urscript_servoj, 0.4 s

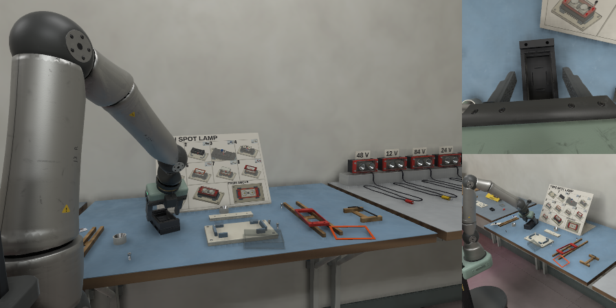R joints 14 5 -14 125 47 36 96, 488 -124 40, 52 20 -83, 36 -93 0, 77. Torso joints 280. Base. Camera -323 -203 318, 98 -17 -13, -17 -98 -3
servoj([0.2389, 0.0887, -0.2402, 2.1748, 0.8288, 0.6275, 1.6768])
rq_move(77)
set_torso([0.280])
set_base([0.000, 0.000, 0.0000])

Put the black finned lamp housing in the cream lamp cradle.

servoj([0.2455, 0.1164, -0.2322, 2.1918, 0.8854, 0.5993, 1.6155])
